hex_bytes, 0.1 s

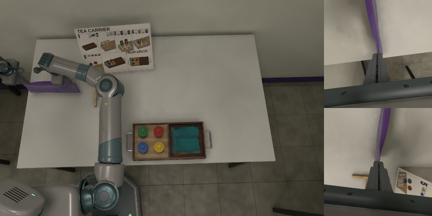R -523 1266 579, 0 100 7, 0 -7 100, 2. L -766 1267 578, 0 100 7, 1 7 -100, 2. Base. Camera 1417, 0 95 32, 100 0 0

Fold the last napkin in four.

7F87818257BC800801FFC8048718308387F181DFF7800800800
